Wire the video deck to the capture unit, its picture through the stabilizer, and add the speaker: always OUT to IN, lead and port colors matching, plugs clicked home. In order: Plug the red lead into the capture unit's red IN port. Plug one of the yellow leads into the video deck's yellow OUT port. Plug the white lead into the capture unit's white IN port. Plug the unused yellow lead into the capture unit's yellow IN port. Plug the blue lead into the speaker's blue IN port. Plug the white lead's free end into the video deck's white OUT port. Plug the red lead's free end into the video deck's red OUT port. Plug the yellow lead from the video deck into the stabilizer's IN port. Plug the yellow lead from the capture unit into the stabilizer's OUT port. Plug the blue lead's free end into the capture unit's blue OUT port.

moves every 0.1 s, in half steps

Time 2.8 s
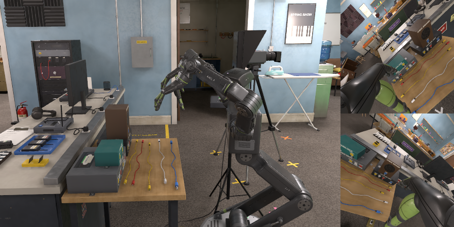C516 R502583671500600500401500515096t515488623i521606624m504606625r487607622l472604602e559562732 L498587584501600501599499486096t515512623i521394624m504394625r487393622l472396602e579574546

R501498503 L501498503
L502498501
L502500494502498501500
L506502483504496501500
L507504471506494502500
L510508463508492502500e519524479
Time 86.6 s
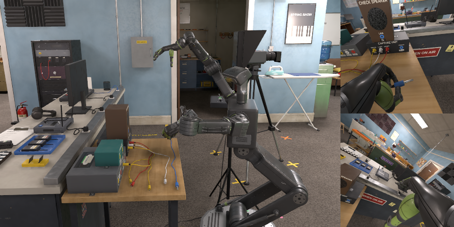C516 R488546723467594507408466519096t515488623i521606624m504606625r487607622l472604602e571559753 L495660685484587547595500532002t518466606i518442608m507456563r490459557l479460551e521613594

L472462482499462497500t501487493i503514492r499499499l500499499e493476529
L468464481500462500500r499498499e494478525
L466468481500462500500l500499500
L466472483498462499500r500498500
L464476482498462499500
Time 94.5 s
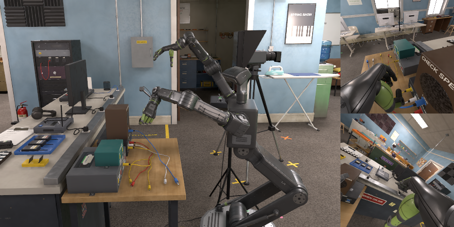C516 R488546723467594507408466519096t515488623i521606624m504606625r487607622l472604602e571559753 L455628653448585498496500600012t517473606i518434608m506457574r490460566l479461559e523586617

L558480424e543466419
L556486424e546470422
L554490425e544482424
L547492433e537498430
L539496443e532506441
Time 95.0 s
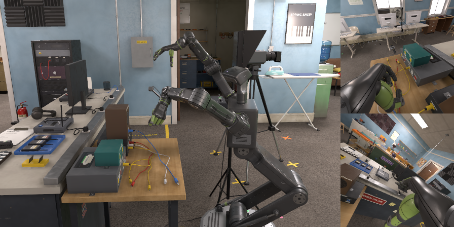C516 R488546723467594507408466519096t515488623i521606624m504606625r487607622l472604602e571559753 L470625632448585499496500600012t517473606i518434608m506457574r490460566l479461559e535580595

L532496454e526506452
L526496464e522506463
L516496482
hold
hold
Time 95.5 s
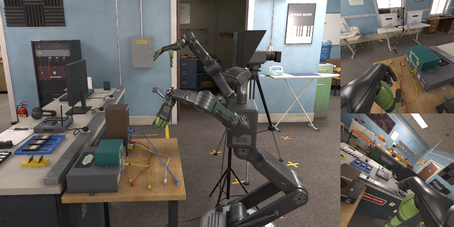C516 R488546723467594507408466519096t515488623i521606624m504606625r487607622l472604602e571560752 L475624624448586498496500600012t517473606i518434608m506457574r490460566l479461559e539581587

L501498503
hold
Ri499500500m500493500r500499500
Ri497500500m500467494r500480501l501492504
Ri495500500m501445473r501448487l503463506
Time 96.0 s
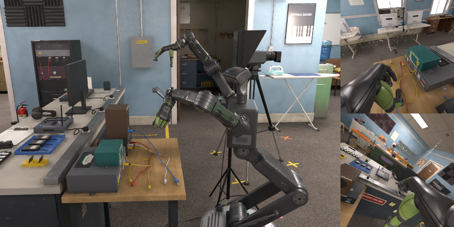C516 R488546723467594507408466519091t515488623i519606624m504581622r488592623l473598605e571559752 L475624624448586498496500600012t517473606i518434608m506457574r490460566l479461559e539581587

Rm502451457r502439457l507440486
Ri497500500m502475462r502461448l506449460
Rm501493480r502488463l507477456
Rm500498493r501499489l501496475
Rm500499495r500500498
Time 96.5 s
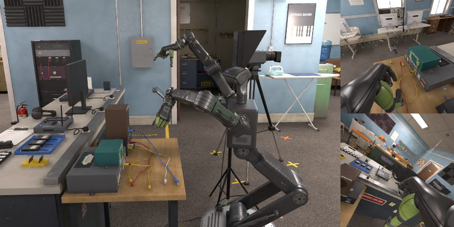C516 R488546723467594507408466519072t515488623i515605624m506544578r490540569l479538564e571559752 L475624624448586498496500600012t517473606i518434608m506457574r490460566l479461559e539581587

Rm500500496r500500498
R503488503l500500498e499490502 L501488503e500490500
R504472501r500500498e499474502 L501472503e500474500
R504458501r500500498l500500498e501460498 L504456501e500462500
R504450501e501456492 L504448501e502456501
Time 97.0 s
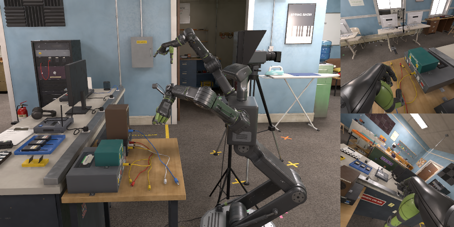C516 R488540723467594507408466519072t515488623i515605624m506544574r490540566l479538561e571554752 L475618624448586498496500600012t517473606i518434608m506457574r490460566l479461559e539576587

R504448501e499456491 L504448501e502456501
R503452503l500501499e499458496 L502452501e500458500
R503458503e500460500 L501458503e498462499
R503464503e500462506 L501464503e498462499
R503476503e499468515 L503476503e498468499
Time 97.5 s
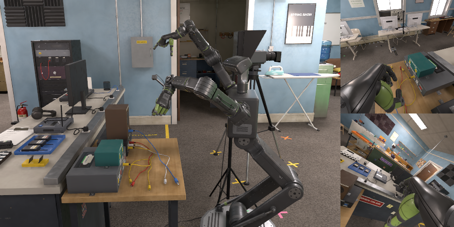C516 R488528723467594507408466519072t515488623i515605624m506544574r490540566l479539560e571543751 L475606624448586498496500600012t517473606i518434608m506457574r490460566l479461559e539565588

hold
hold
hold
hold
hold
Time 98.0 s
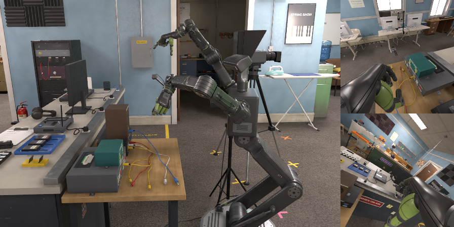C516 R488528723467594507408466519072t515488623i515605624m506544574r490540566l479539560e571541752 L475606624448586498496500600012t517473606i518434608m506457574r490460566l479461559e539563587

B500501501
B500507507
B501515516
B501524525
B501531533
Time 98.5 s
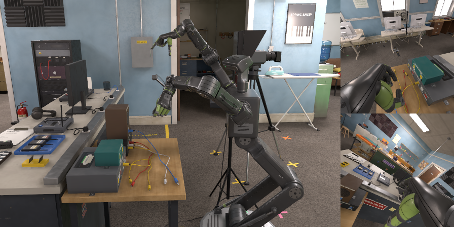C516 R484528710466594504407466514072t515488623i515605624m506544574r490540566l479539560e566541745 L476606610449586495490500600012t517473606i518434608m506457574r490460566l479461559e542563579

L501500490 B501539541
B502545548
B501551553
B501554557
B500558562
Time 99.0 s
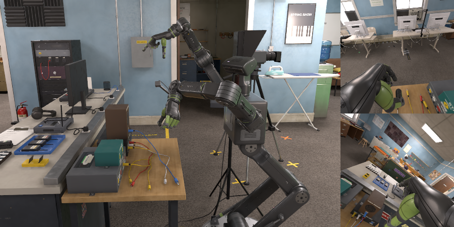C516 R476528657466594498406466495072t515488623i515605624m506544574r490540566l479539560e551541711 L488606558451586485471500596012t517473606i518434608m506457574r490460566l479461559e558563543

B500560565
B500562565
B501562566
B501560564
B501558562
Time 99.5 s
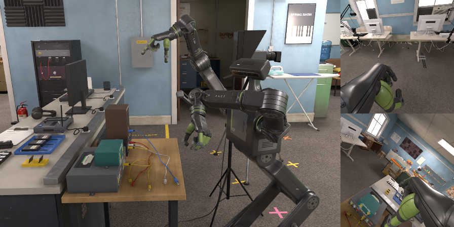C516 R481528591467594490410466472072t515488623i515605624m506544574r490540566l479539560e541541662 L517606498456586474449500586012t517473606i518434608m506457574r490460566l479461559e588563501

R501498509 B500556559
B500551554
B501545548
B502538541
B501532534
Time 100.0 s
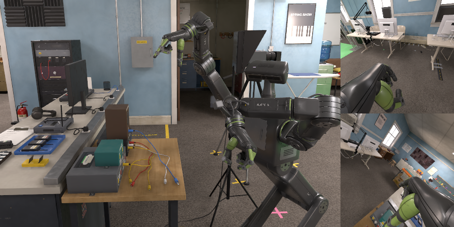C516 R495528546469594485416466457072t515488623i515605624m506544574r490540566l479539560e541541623 L547606461461586466435500576012t517473606i518434608m506457574r490460566l479461559e619563474

B501524525
B501516517
B501507508
hold
hold
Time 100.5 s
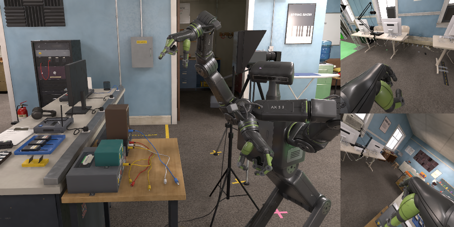C516 R501528533470594483419466452072t515488623i515605624m506544574r490540566l479539560e542541611 L557606451463586464430500572012t517473606i518434608m506457574r490460566l479461559e629562467

R496512518499502497500t500508501i500488501 B500500500
R496528526497502497500t500512502i500484500
R492550531496504494500t500513501i500486496
R491568535492506491500t500511497i501486484
R488584538491508489500t500510491i501488484
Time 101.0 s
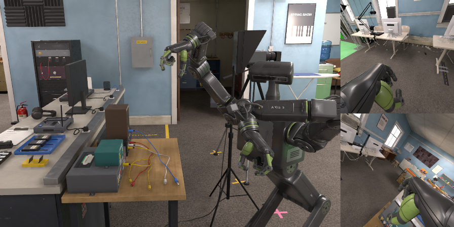C516 R498541540475594479415468457042t515505623i516580614m506544574r490540566l479539560e535545623 L557606451463586464430500572012t517473606i518434608m506457574r490460566l479461559e629563467

R488594538491508489500t500512483i501490489
R491598535491506489500t500509486i501490497
R492602531493506489500t501511491i502488500
R493602527493508489500t501510497i501490500
R494600525492508487500t501510499e476542547
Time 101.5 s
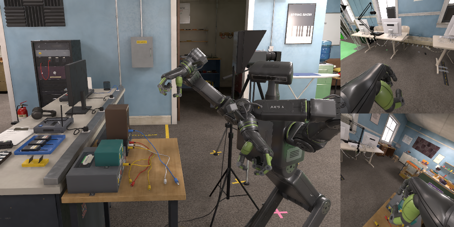C516 R495569548482595473410474466016t517523607i518564608m506543574r490540566l479539560e524557640 L557606451463586464430500572012t517473606i518434608m506457574r490460566l479461559e629563467

R494600525491506489500t501509500e481542546
R494600525493506489500
R494600525493508489500t500499499i501496499
R493602523491508489500t500507495i502488494m500500498r500501498l500500498
R493600521491508489500t500502499i500498499m500501500r500501500l500499500
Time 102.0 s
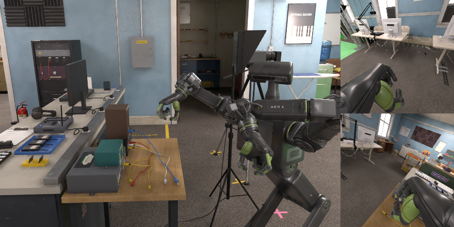C516 R493598554490594466405481475003t517532604i519556605m506543573r490540565l479539559e519570652 L557606451463586464430500572012t517473606i518434608m506457574r490460566l479461559e629563467

R495602522491508489500t501509497i501494497m500500499r500500499l500500499
R496602520491506489500t500498502i499507503m500500501r500500501l500500501e491548533
R496602520493506489500m500500501
R496600520493508489500t500496502
R496604520491508489500
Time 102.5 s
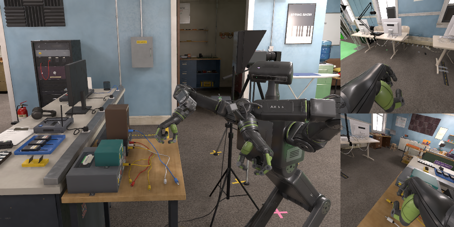C516 R492626559497591459402489483007t517531606i518563608m506544574r490540566l478539559e516584660 L557606451463586464430500572012t517473606i518434608m506457574r490460566l479461559e629563467

R494602517491508489500
R496604518491508489500e498544518
R497600516490508491500
R497596516492508491500
R498586514494506492500
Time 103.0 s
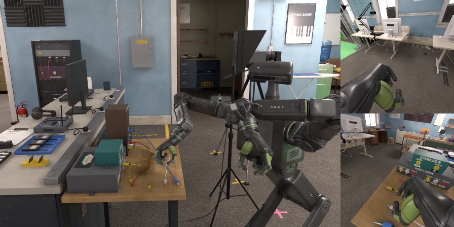C516 R491654563503588452401498490007t518531606i518563608m506544574r490540566l478539560e515598664 L557606451463586464430500572012t517473606i518434608m506457574r490460566l479461559e629563467

R497572510494504494500
R498556506495504496500
R501540503499502497500
R502524501
R502510501
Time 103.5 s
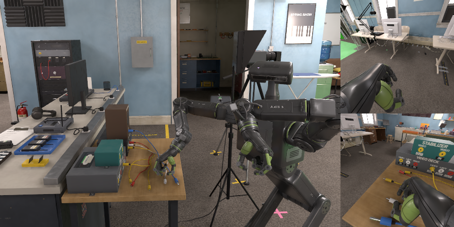C516 R491666564504587450400501492007t518531606i518563608m506544574r490540566l478539560e515605664 L557606451463586464430500572012t517473606i518434608m506457574r490460566l479461559e629563467

hold
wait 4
R503498499
hold
hold
R502496501
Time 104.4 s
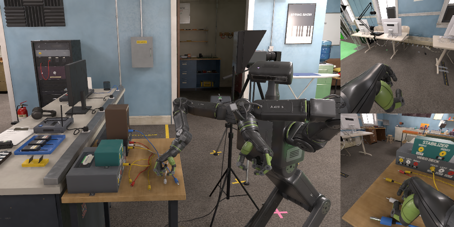C516 R491666564504587450400500492007t518531606i518563608m506544574r490540566l478539560e514605664 L557606451463586464430500572012t517473606i518434608m506457574r490460566l479461559e629563467

hold
R500500500
R501510496499504502500
R504522495499508502500
R504522495500506500500
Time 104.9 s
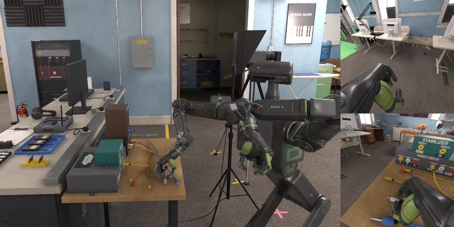C516 R491670563502587450400500496007t518531606i518563608m506544574r490540566l478539560e514606662 L557606451463586464430500572012t517473606i518434608m506457574r490460566l479461559e629563467

R503518499500504500500
R502516501e496500494
R502512501
R502504501
hold
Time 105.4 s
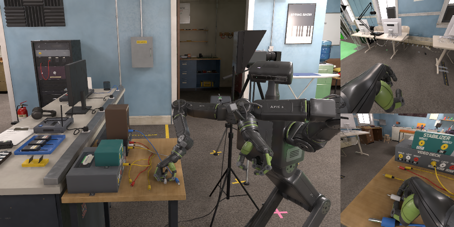C516 R491673563501586450400500497007t518531606i518563608m506544574r490540566l478539560e513607660 L557606451463586464430500572012t517473606i518434608m506457574r490460566l479461559e629563467

hold
hold
hold
hold
R502502501
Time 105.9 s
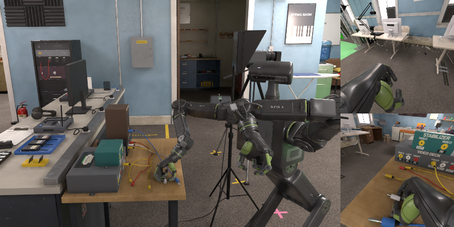C516 R491673563501586450400500497007t518531606i518563608m506544574r490540566l478539560e513607660 L557606451463586464430500572012t517473606i518434608m506457574r490460566l479461559e629563467

R502504501
hold
hold
Rt500502501i500498501
Rt500504500i500495500
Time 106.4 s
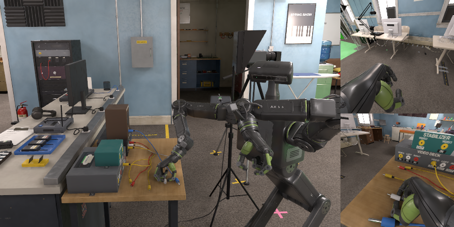C516 R491673563501586450400500497006t518532606i518562608m506544574r490540566l478539560e513608660 L557606451463586464430500572012t517473606i518434608m506457574r490460566l479461559e629563467

hold
R502504501t499503500i500495500
Rt499499499i500498499
Rt501511494i503488493m500500498r500500498l501500498
Rt503522486i505479485m500500497r500500497
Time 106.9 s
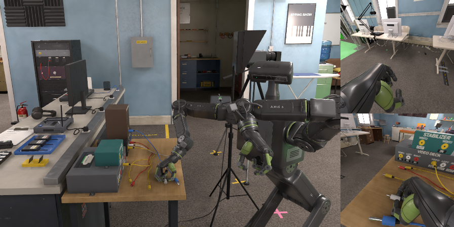C516 R491674563501586450400500497001t518535605i521558607m506544573r490540565l479539558e513608660 L557606451463586464430500572012t517473606i518434608m506457574r490460566l479461559e629563467

Rt504527482i505476481m500500497l501500497
Rm500500497r500500497
R502494501i505475481m500500497r500500497l501500497
R501486503m500500497r500500497
R499474504498504499500t503523484i505477484m500500497r500500497l500500498
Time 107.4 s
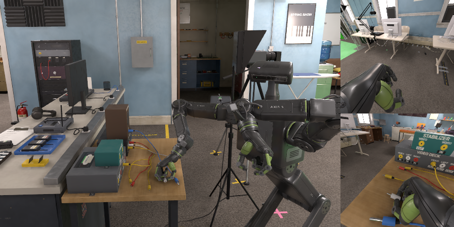C516 R491672563501586450400500497000t518537605i519558607m506544568r491540560l480539554e513607660 L557606451463586464430500572012t517473606i518434608m506457574r490460566l479461559e629563467

R499464508499512497500t502519487i504480486m500500497l500500498
R494462517497522497500t501516490i503483489m500500497r499501497l500500498
R488464525496530494500t501511493i502487492m500500497l500501498
R486472531496534494500i502487493m500500497r500501498
R483476534496534494500m500501498r500501499l500501499
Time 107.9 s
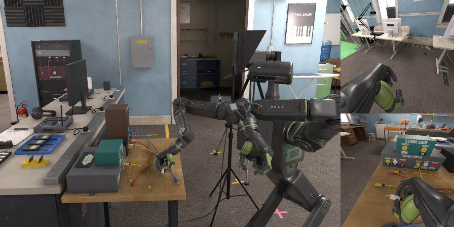C516 R487663569492585447402505522000t517536606i522557607m506544563r490541557l479540552e514605663 L557606451463586464430500572012t517473606i518434608m506457574r490460566l479461559e629563467

R480482536497534495500
R478484537496534492500
R478488537496534492500i500488493r500502499l500501499
R477490539496536494500
R476492536497536495500e500494500
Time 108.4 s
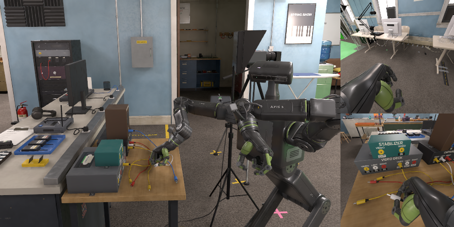C516 R480660579480583449415512552000t518536605i519557607m506545562r490543556l478541550e515604665 L557606451463586464430500572012t517473606i518434608m506457574r490460566l479461559e629563467

R476494536497534495500e500492500
R474494534496534494500e500494500
R474496536496534494500
R472500535496536492500
R471500532496536492500
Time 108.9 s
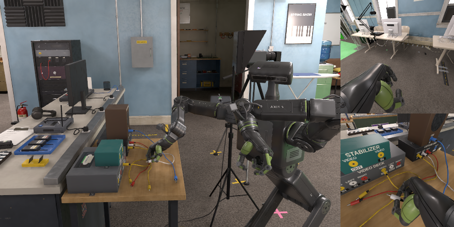C516 R472660589469583454438519576000t518536605i519557607m506545562r490543555l478542550e515603665 L557606451463586464430500572012t517473606i518434608m506457574r490460566l479461559e629563467

R471500531497534495500
R469502530497534495500
R467504529496534494500
R468506527496534494500
R467506525496534494500
